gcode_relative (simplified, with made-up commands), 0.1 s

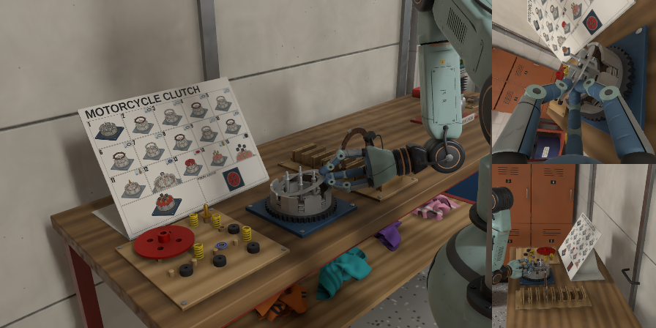R 390 -39 925, 71 68 -18, -14 -12 -98, 2, tips 0 -11 147, 7 5 146, -7 5 147. Base. Camera -214 694 1334, 72 -59 -37, -65 -75 -6

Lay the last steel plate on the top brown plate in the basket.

G91 G1 X-2.7 Y-2.3 Z0.9 A-1.2 B1.4 C0.0 S12.6
M100 (thumb) 0.0 -5.5 -0.3
M100 (index) 4.3 2.5 0.2
M100 (middle) -4.3 2.1 0.1
